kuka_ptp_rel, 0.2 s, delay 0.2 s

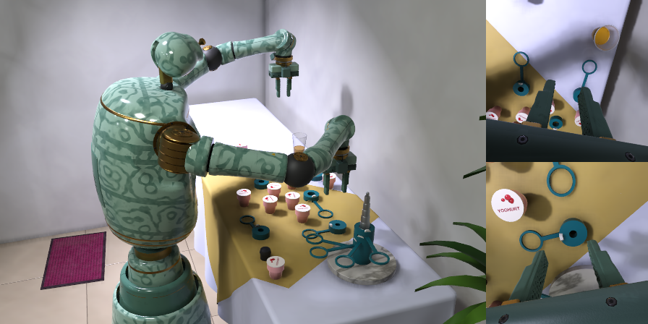R joints 88 22 -77 72 -143 117 100, 589 -140 142, -1 -1 -100, 100 -3 -1, 50. L joints 117 45 -97 62 142 -125 146, 596 383 306, 0 -1 -100, 100 -9 0, 30. Torso joints 273. Base. Camera -68 -1460 928, 23 87 -43, 96 -27 -2

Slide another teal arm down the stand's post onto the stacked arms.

R: PTP_REL {A1 -1.04, A2 -7.55, A3 -2.06, A4 -9.06, A5 1.64, A6 -4.96, A7 0.93}
L: PTP_REL {A1 0.01, A2 -0.08, A3 -0.01, A4 -0.09, A5 0.02, A6 -0.03, A7 0.00}
